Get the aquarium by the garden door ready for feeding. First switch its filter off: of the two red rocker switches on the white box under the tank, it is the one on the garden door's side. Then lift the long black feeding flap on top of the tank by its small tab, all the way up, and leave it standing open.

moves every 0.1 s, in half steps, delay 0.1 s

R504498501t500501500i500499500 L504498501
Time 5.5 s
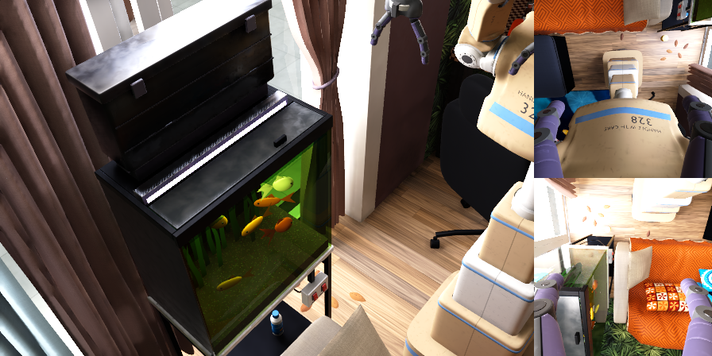C544 R565673532500600500572500430126t500426646i500574647e620635540 L632666478500600500428500570126t500575646i500426647e694637476

R489500499503498503500t500512500i500488500
R463504498509494508500
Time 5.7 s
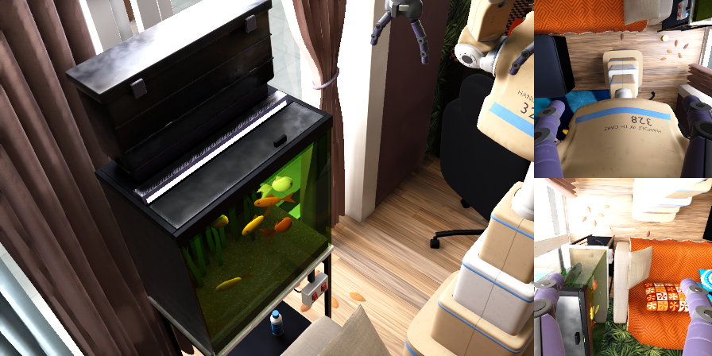C544 R565673532500600501572501431126t500426646i500573647e620635540 L632665478500600500428500570126t500575646i500426647e693637476

R439510493517492511500t500511499i500489499
R420516489523490518500t500507499i500490499
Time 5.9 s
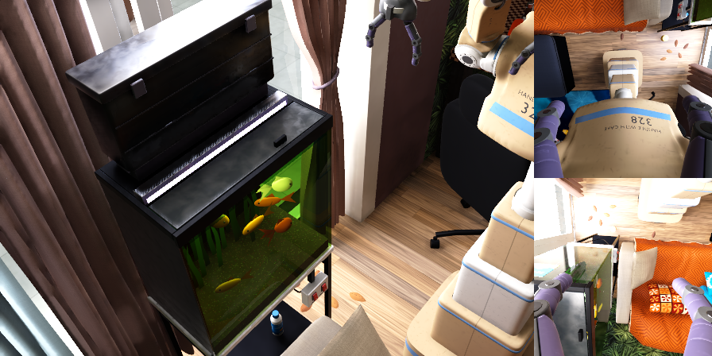C544 R559674532497600505574506433110t500437646i500563647e617636539 L632665478500600500428500570126t500575646i500426647e693637476

R415518485526488521500t500506500i500489500
R418516481527486523500t500506500i500488500 L506498500
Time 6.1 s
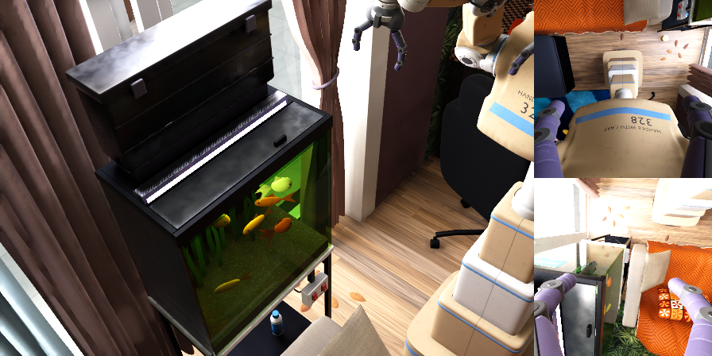C544 R549676531490599514576517437100t500441646i500557646e611640535 L632666478500600500428500570126t500575646i500426647e693637476

R427516478525486525500t500506500i500488500
R434516474526488527500t500507500i500488500
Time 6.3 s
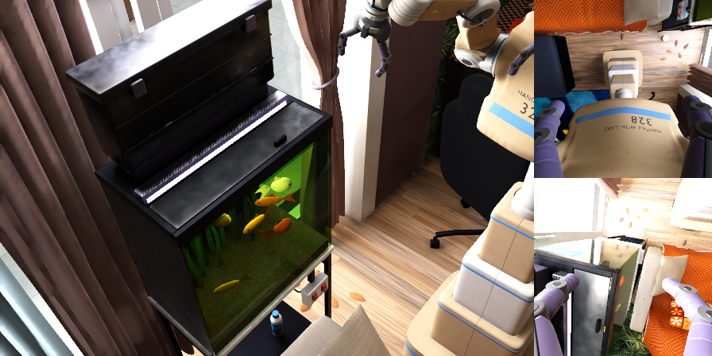C544 R538679528479595525577531445087t500445646i500549647e604647530 L632666478500600500428500570126t500575646i500426647e694637476

R439518470526488527500t500507500i500488500
R442520465524488526500t500508500i500488500e464562462
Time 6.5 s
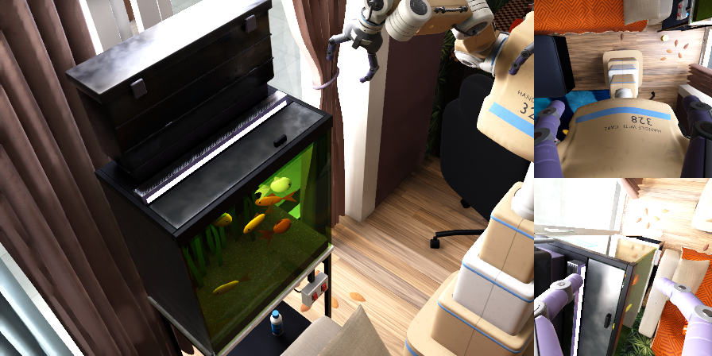C544 R530681525470589533576544452076t500450646i500542647e600652526 L632665478500600500428500570126t500575646i500426647e694637476

R446524459522488528500t500508500i500488500e459574461
R447528455521488531500t500508500i500488500e460584463
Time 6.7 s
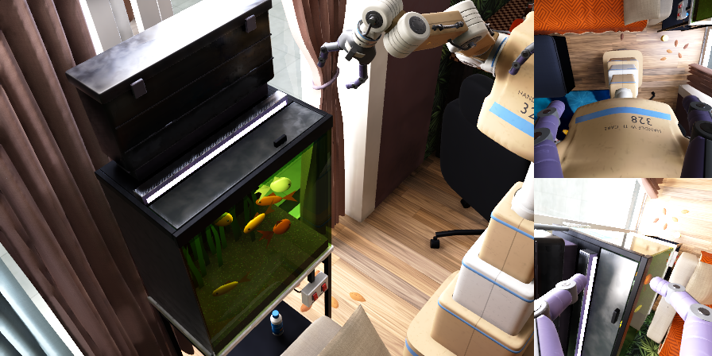C544 R525683522462585538574552457067t500453646i500537647e598655524 L632665478500600500428500570126t500575646i500426647e694637476

R451530449518488530500t500508500i500489500e458590470
R451534443517488532500t500511500i500495500e454598477
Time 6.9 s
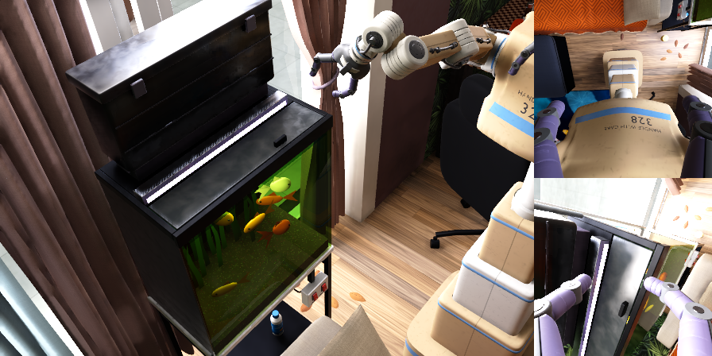C544 R518686517452577542569563465055t500458646i500530647e594664520 L632666478500600500428500570126t500575646i500426647e694637476

R452540438513488533500t500512500i500496500e461594484
R453546436511486532500t500512500i500498500e473586488
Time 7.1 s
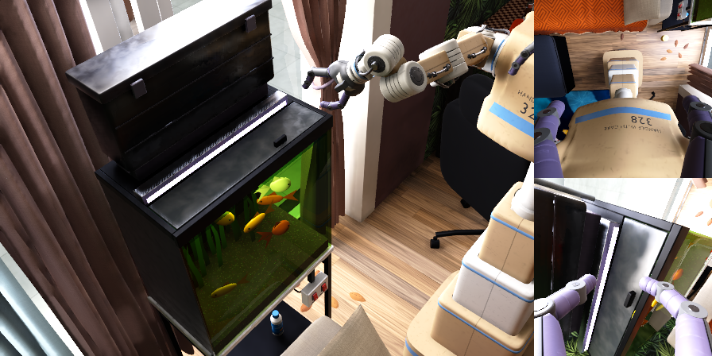C544 R512690511441568545563573472045t500464646i500526647e590674517 L632665478500600500428500570126t500575646i500426647e694637476

R454550433507484533500t500502500i500495499e489576485
R453554429503484535500t500509498i500483495e499566485
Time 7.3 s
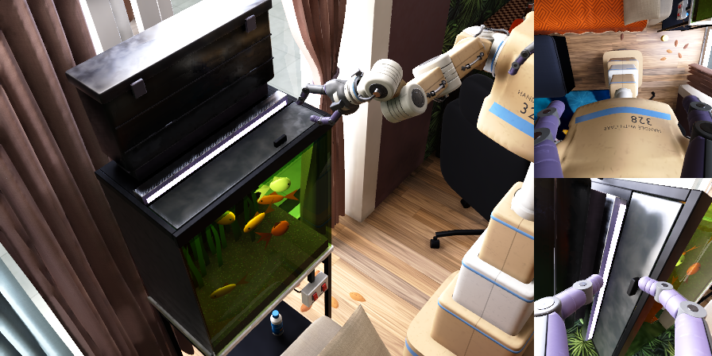C544 R506695503432558544555581478037t500472646i500525647e587683516 L632665478500600500428500570126t500575646i500426647e694636476

R455556431501482534500t500503499i500496499e501562489
R459560434501480534500t500511497i500489496e507556489
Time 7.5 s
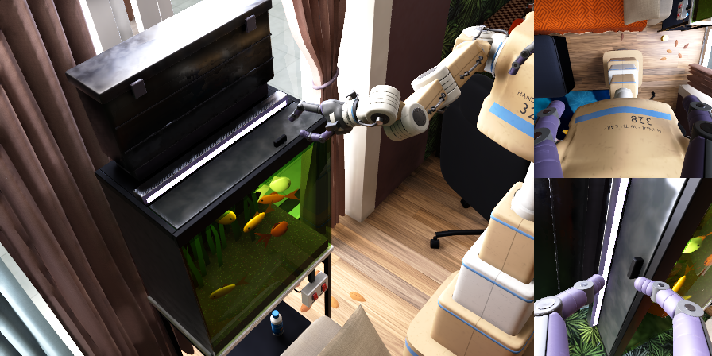C544 R499703494421546540543589483023t500476645i500515644e587693514 L632665478500600500428500570126t500575646i500426647e694637476

R464562436503480533500t500500501i500509503
R471564440504478530500
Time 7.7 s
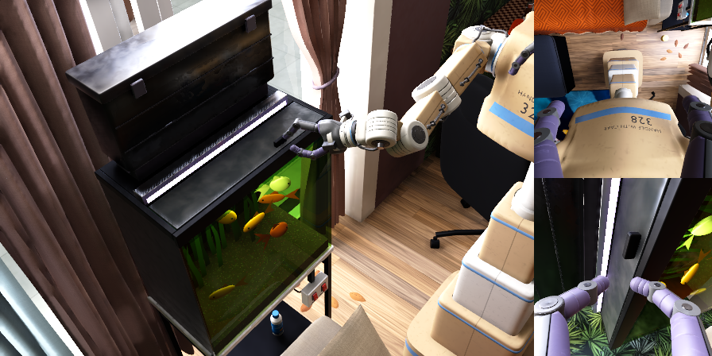C544 R494710486414536535533593487019t500479644i500514644e588699513 L632665478500600500428500570126t500575646i500426647e694636476

R478562448506478530500
R486558458510478530500
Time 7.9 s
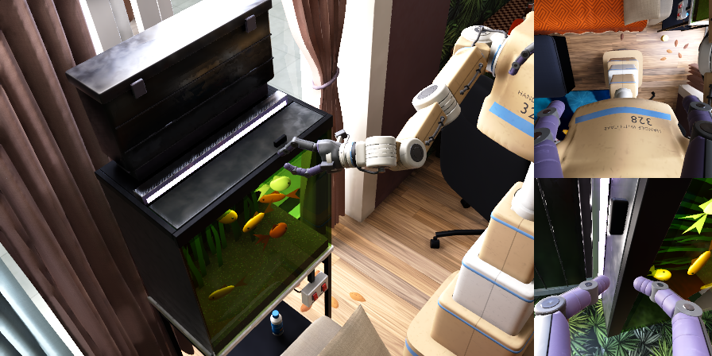C544 R491716480408525529524597492030t500476646i500522647e588705513 L632665478500600500428500570126t500575646i500426647e694636476

R495556466514478529500
R504548473517480526500
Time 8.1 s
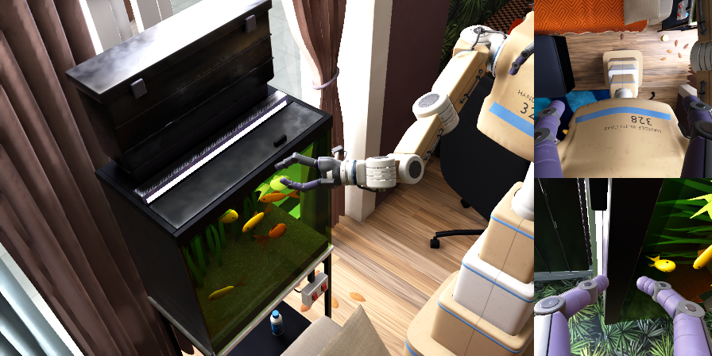C544 R490722477404516525516599497031t500476646i500523647e589708513 L632665478500600500428500570126t500575646i500426647e694636476

R511542482519484525500
R516538486522484526500
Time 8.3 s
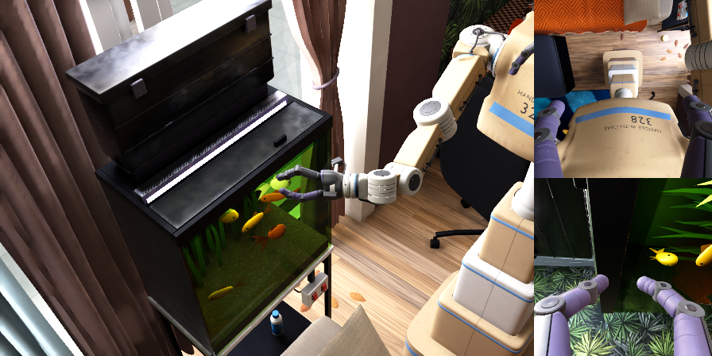C544 R490727473402506519507600505031t500476646i500524647e589714513 L632665478500600500428500570126t500575646i500426647e694636476

R522534490525486525500
R525530494525488523500
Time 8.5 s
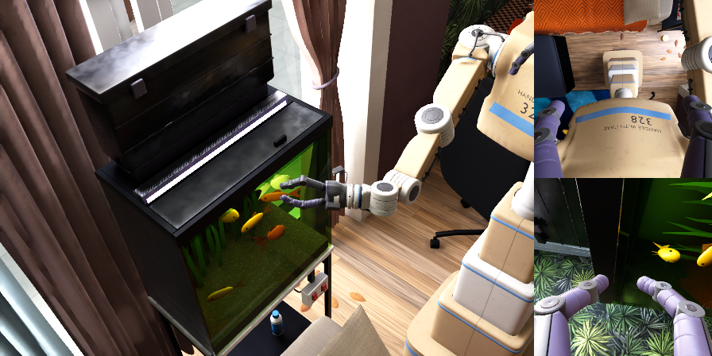C544 R491731471401494513496599514032t500476646i500524647e590720515 L632665478500600500428500570126t500575646i500426647e694636476

R528528497525488523500
R534526499527490525500
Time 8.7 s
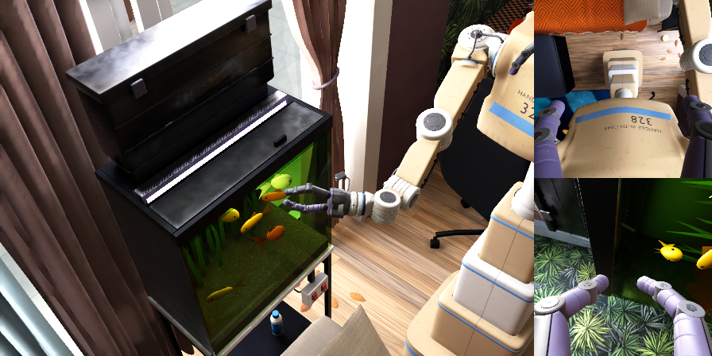C544 R493735470401485508487597523032t500476646i500524647e591725516 L632665478500600500428500570126t500575646i500426647e694636476

R539522502529492522500
R539520504529492522500e507542521
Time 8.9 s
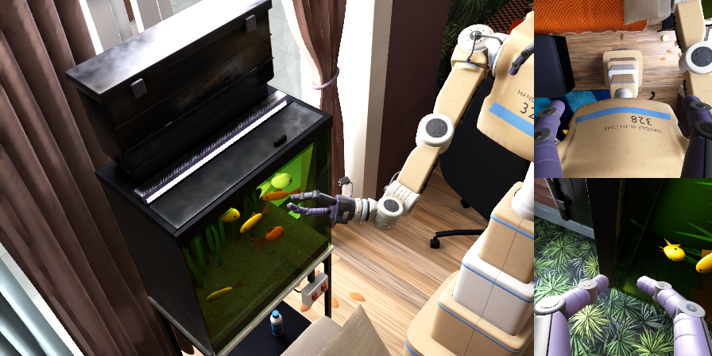C544 R496738469403476503478592532032t500476646i500524647e592730518 L632665478500600500428500570126t500575646i500426647e694636476

R542518505529492522500e504542524
R542516507529492522500e511542521
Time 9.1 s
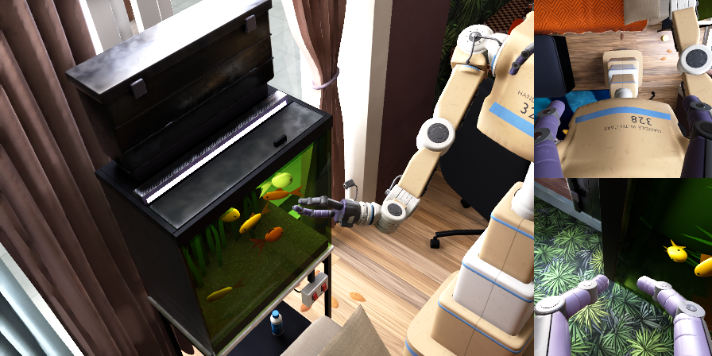C544 R500740469405468497470586542032t500476646i500524647e594735520 L632665478500600500428500570126t500575646i500426647e694636476

R541512507524494521500
R538508506520496516500
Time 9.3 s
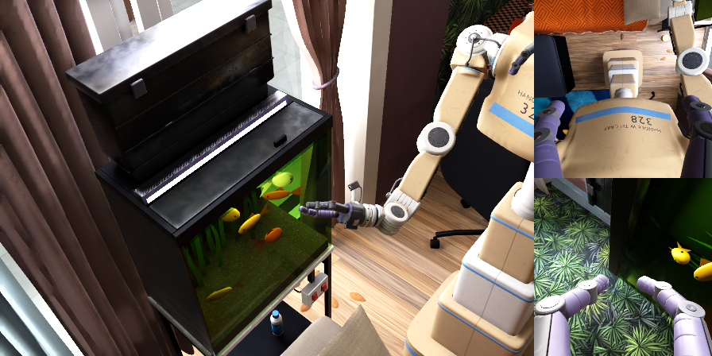C544 R504743469408462491463579549032t500476646i500524647e595740522 L632665478500600500428500570126t500575646i500426647e694637476

R525500506512498511500
R515496506
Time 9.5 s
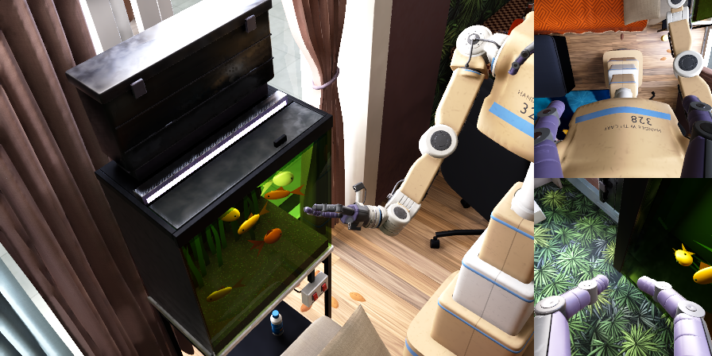C544 R508744469410458487458573554032t500476646i500524647e597743523 L632665478500600500428500570126t500575646i500426647e694637476

R508496506501500502500
R506494504
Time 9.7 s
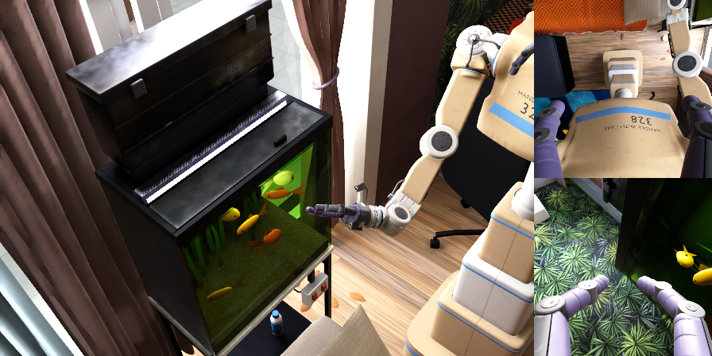C544 R508744469411457486457572554032t500476646i500524647e598744524 L632665478500600500428500570126t500575646i500426647e694637476

hold
R505496503 L506502500
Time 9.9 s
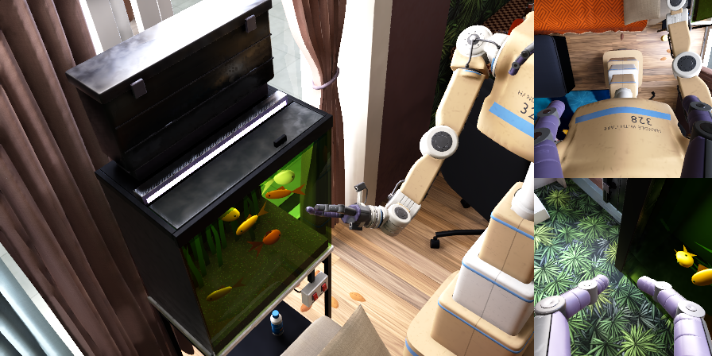C544 R508744469411457486457572554032t500476646i500524647e598744524 L632665478500600500428500570126t500575646i500426647e694637476

R505504503e496508501 L506508500e495514491
R505514503e498520501 L506518500e492528488
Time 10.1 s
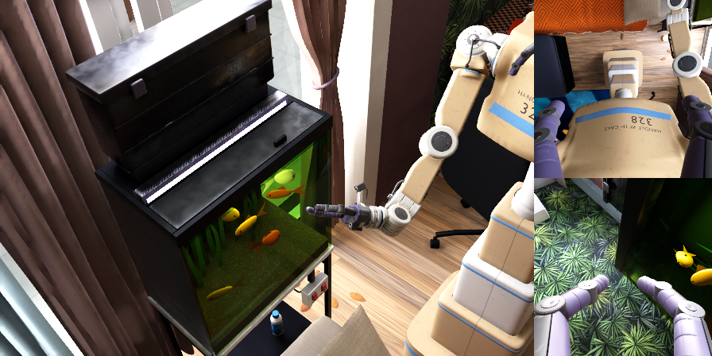C544 R508744469411457487457572554032t500476646i500524647e598744524 L632666478500600500428500570126t500575646i500426647e694637476

R503526503e497530499 L504530501e492538488
R503534503e494536502 L504538501e494542489
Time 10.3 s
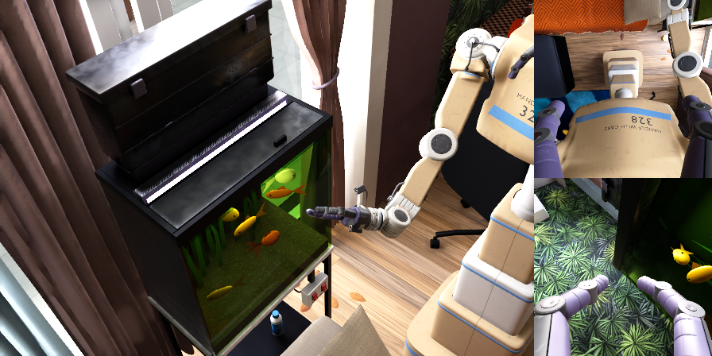C544 R508747469411457486457572554032t500476646i500524647e598746524 L632669478500600500428500570126t500575646i500426647e694639475

R505542503e491540505 L504544501e499542490
R505542503e491538505 L506546500e499542490
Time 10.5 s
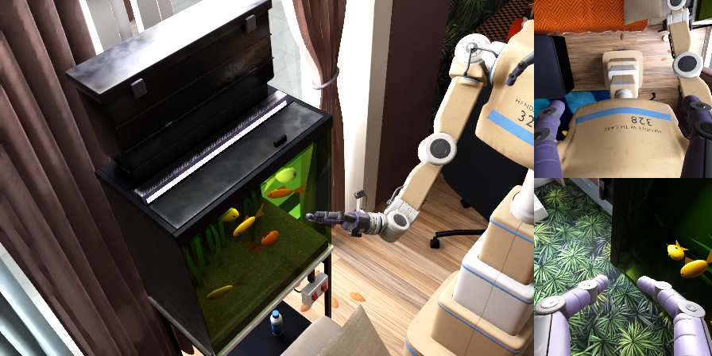C544 R508752469411457486457572554032t500476646i500524647e598750524 L632674478500600500428500570126t500575646i500426647e694643474

R505538503e492538503 L506544500e497542491
R505536503e496538501 L504540501e493544492
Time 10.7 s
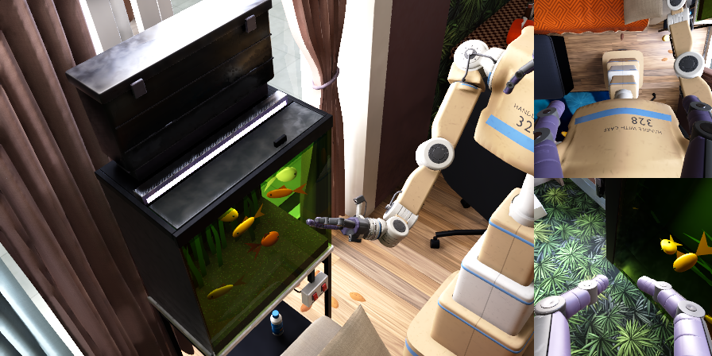C544 R508758469411457487457572554032t500476646i500524647e597755524 L632679478500600500428500570126t500575646i500426647e694647474

R505532503e497538499 L504536501e491544492
R505532503e497538499 L504536501e494544494
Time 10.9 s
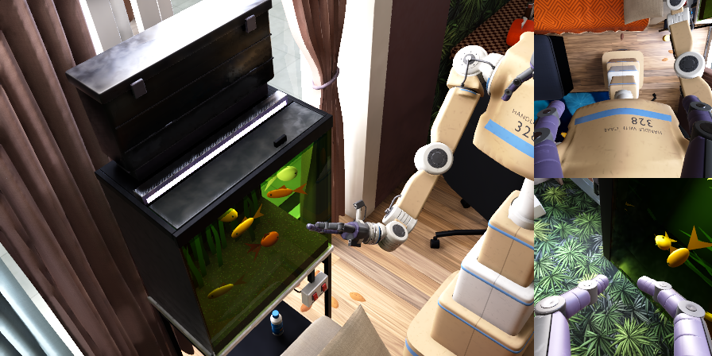C544 R508762469411457486457572554032t500476646i500524647e597759525 L632684478500600500428500570126t500575646i500426647e694652473

R505532503e497538499 L504536501e492544494
R505534503e498538501 L506538500e494544494
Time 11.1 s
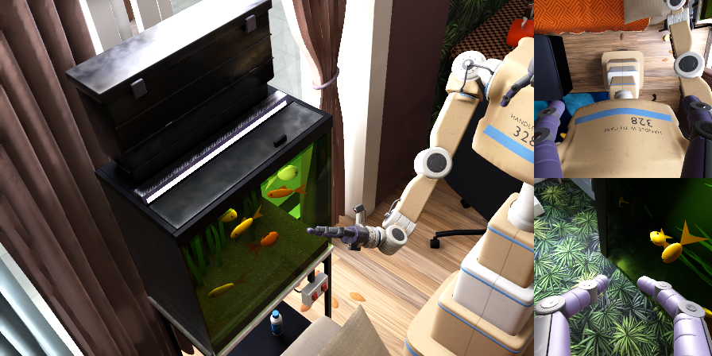C544 R508768469411457487457572554032t500476646i500524647e597766524 L632689478500600500428500570126t500575646i500426647e694659473

R505534503e497538499 L506538500e494544494
R505536503e496540501 L504540501e494546494
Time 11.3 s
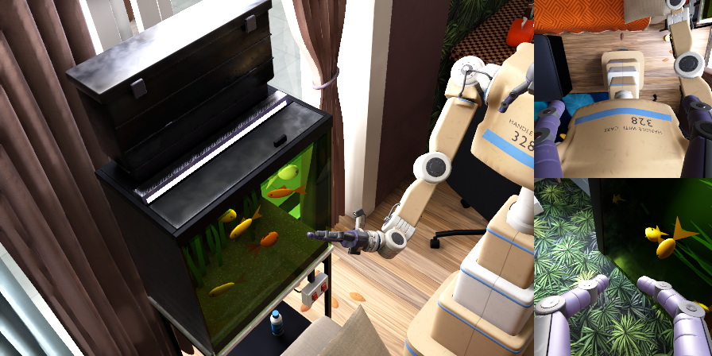C544 R508772469411457487457572554032t500476646i500524647e597770524 L632694478500600500428500570126t500575646i500426647e694663472

R505536503e496540501 L504540501e494546494
R505536503e496540501 L504540501e494546494
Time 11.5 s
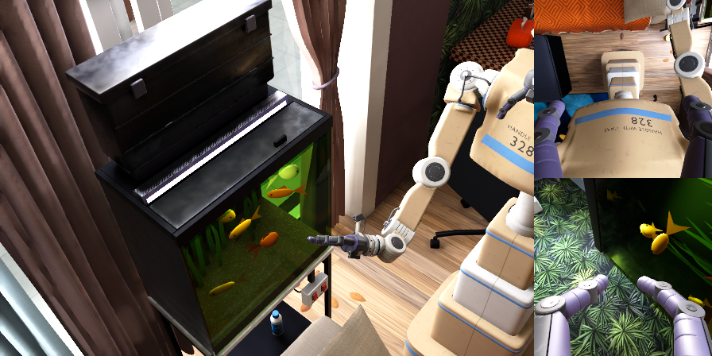C544 R508776469411457486457572554032t500476646i500524647e597773524 L632697478500600500428500570126t500575646i500426647e694665472

R505536503e498540501 L504540501e493546492
R505532503e499540498 L504536501e491546492
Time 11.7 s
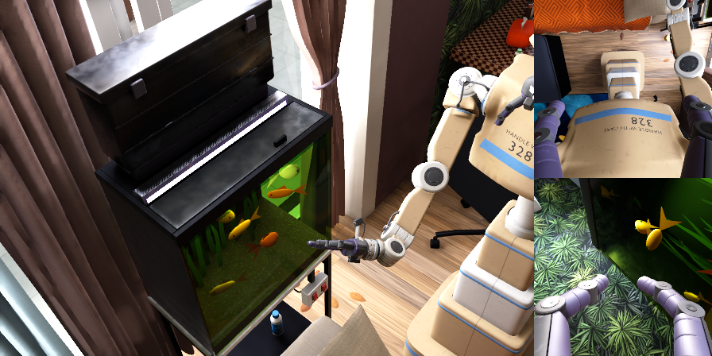C544 R508780469411457487457572554032t500476646i500524647e597777524 L632702478500600500428500570126t500575646i500426647e693670472

R505532503e499540498 L504536501e492546494
R505534503e497540499 L504540501e494546494
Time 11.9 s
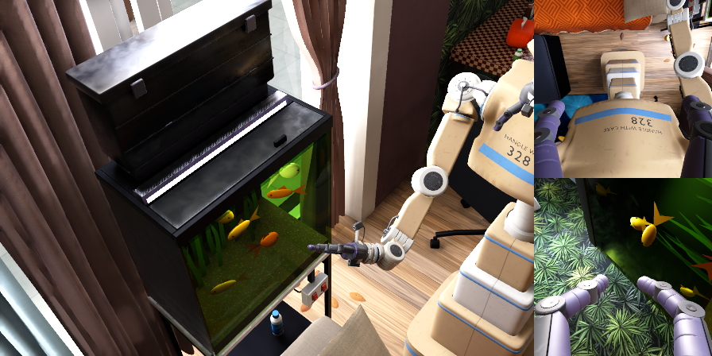C544 R508784469411457487457572554032t500476646i500524647e597782524 L632706478500600500428500570126t500575646i500426647e693675471

R503536503e498542501 L504540501e492546494
R503536503e498540501 L504538501e493546492
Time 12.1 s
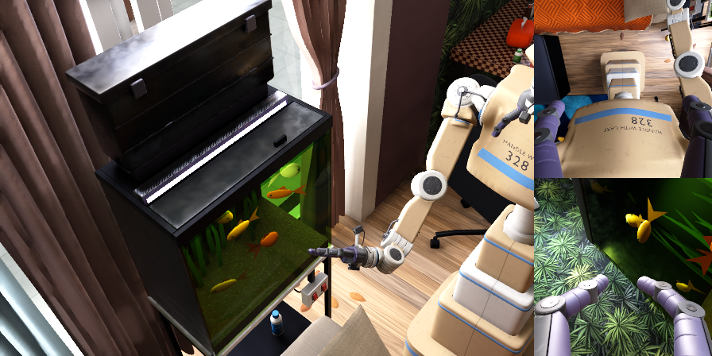C544 R508789469411457487457572554032t500476646i500524647e597786524 L632711478500600500428500570126t500575646i500426647e693679471

R505534503e497540499 L504538501e491546492
R505530503e501540497 L504534501e489548493
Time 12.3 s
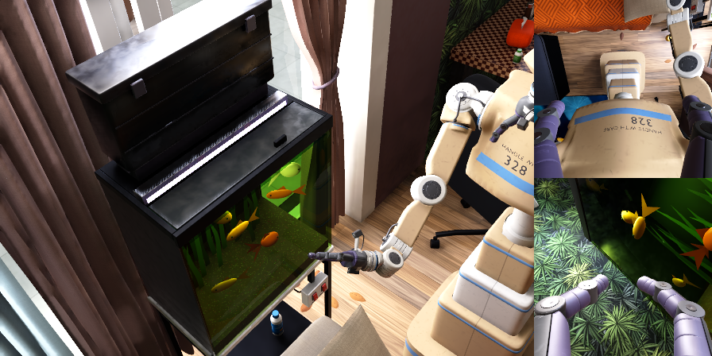C544 R508795469411457487457572554032t500476646i500524647e597793524 L632716478500600500428500570126t500575646i500426647e692686470

R505522503e508540493 L504528501e484550495
R505512503e506528494 L504518501e485538494
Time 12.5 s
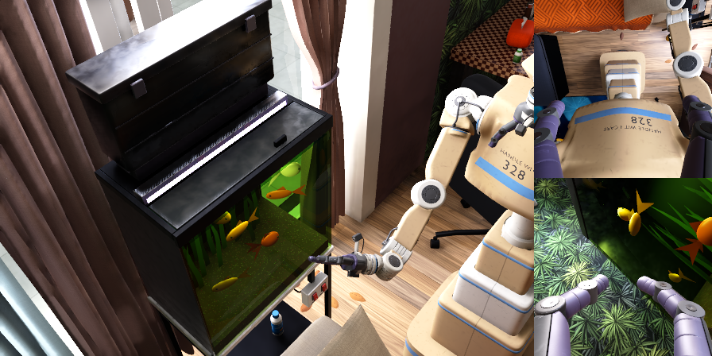C544 R508797469411457486457572554032t500476646i500524647e597795524 L632719478500600500428500570126t500575646i500426647e692689470

R505502503e499510498 Le490518495
hold
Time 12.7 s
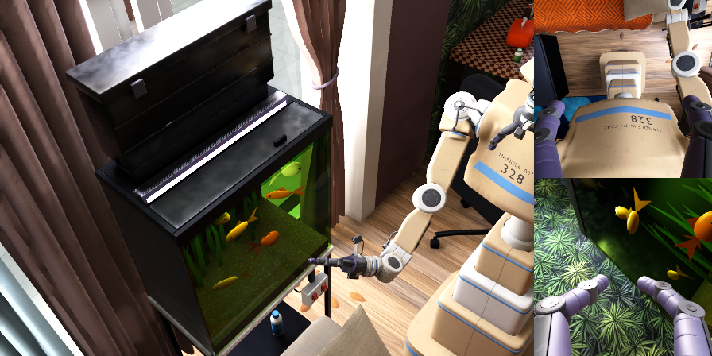C544 R508799469411457486457572554032t500476646i500524647e598799523 L632720478500600500428500570126t500575646i500426647e691693470

hold
L504500501
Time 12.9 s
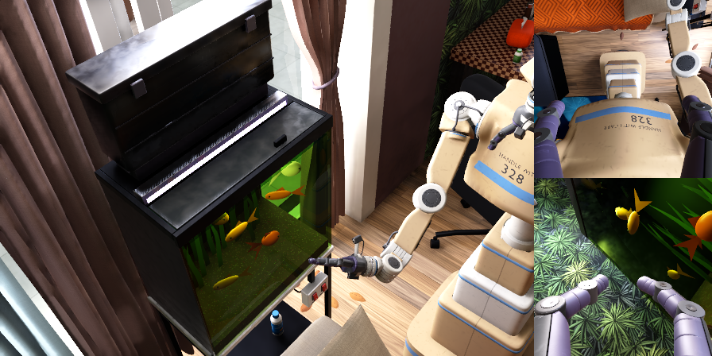C544 R508799469411457487457572554032t500476646i500524647e598799523 L632720478500600500428500570126t500575646i500426647e691693470

hold
hold
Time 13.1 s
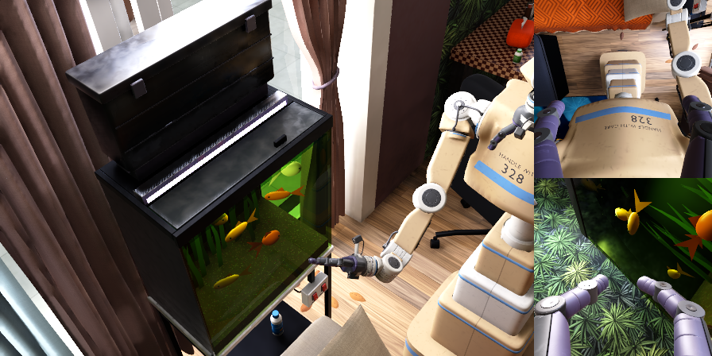C544 R508799469411457487457572554032t500476646i500524647e598799523 L632720478500600500428500570126t500575646i500426647e691693470

R504496499506500500500
R502502489518498504500
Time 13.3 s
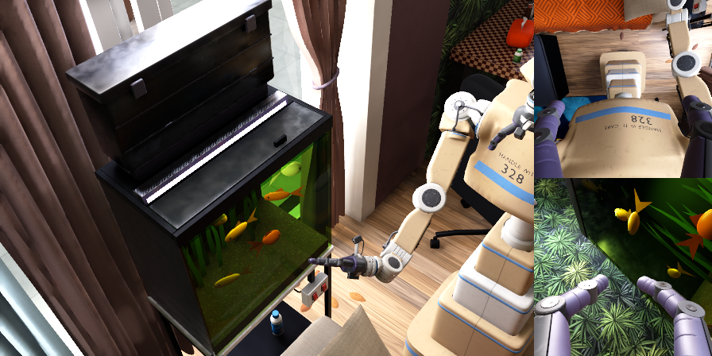C544 R508799469411457486457572555032t500476646i500524647e598799523 L632720478500600500428500570126t500575646i500426647e691693470

R501510477536496507500
R496524463558494510500e499510509
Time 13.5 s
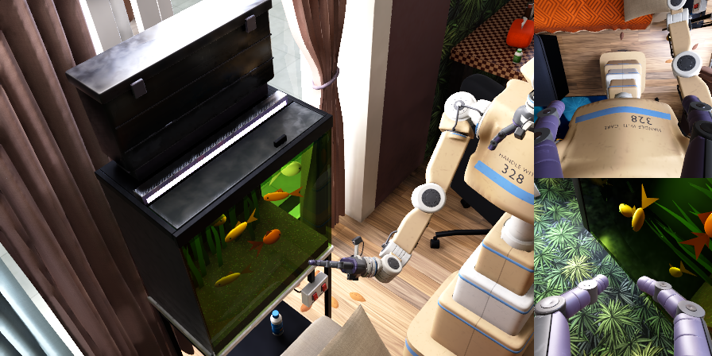C544 R508800466412457479455562564032t500476646i500524647e598799524 L632720478500600500428500570126t500575646i500426647e691693470

R495536453577492514500
R495558449594492517500
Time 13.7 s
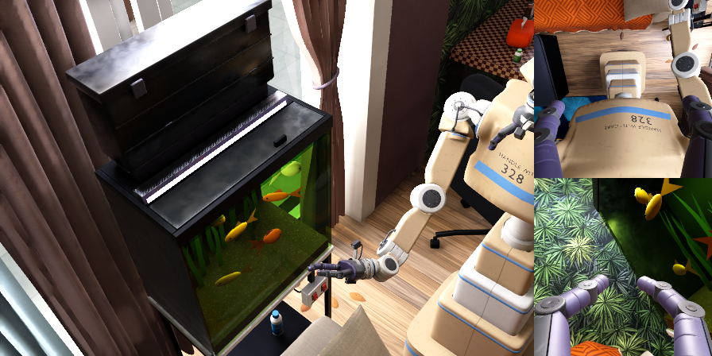C544 R507803462414459469451547574032t500476646i500524647e598800524 L632720478500600500428500570126t500575646i500426647e691693470

R495580453610492520500
R492600465622492524500
